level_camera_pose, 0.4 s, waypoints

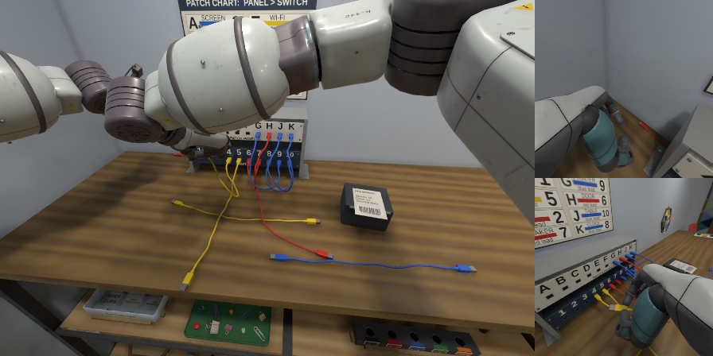R -163 286 531, -20 84 50, 93 1 36, 2, tips 25 41 133, 28 70 136, 9 56 79. L -387 273 684, 33 83 45, 81 0 -58, 14, tips 24 -34 133, 26 -82 135, 9 -54 93. Base. Head -5 34. Camera 459, 0 56 83, 100 0 0
R459572383480584550593501536002t500500500i500500500m500500500 L403568421533583545581500442014t500500500i500500500m500500500 B500500500 E500500

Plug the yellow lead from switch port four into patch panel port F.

R475568394505585552600500491000t501510496i502490494 Lt500500499
